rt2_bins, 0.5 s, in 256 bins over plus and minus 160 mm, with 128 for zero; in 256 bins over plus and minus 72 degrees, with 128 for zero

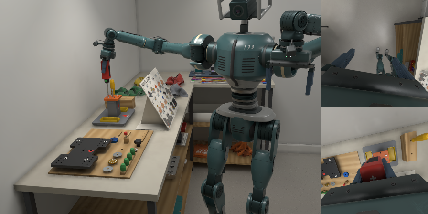R 241 -740 313, 11 -22 -97, -89 -45 0, 42. L 476 325 392, 0 0 -100, 0 -100 0, 110. Base. Camera 1488 565 673, -76 -56 -32, -58 81 -4

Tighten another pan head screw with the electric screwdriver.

0 128 128 121 128 128 128 181 128 128 128 128 128 128 0 128 128 128
